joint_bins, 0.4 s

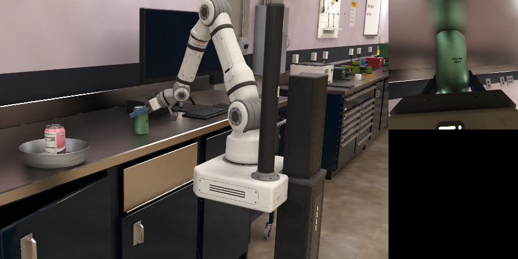R joints 23 25 128 -59 -44 27, 619 -93 1088, 83 30 -47, -33 94 1, 64. Torso joints 589. Camera -617 1513 1453, 50 -84 -21, -86 -51 3

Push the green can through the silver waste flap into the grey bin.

151 100 147 92 114 170 140 128
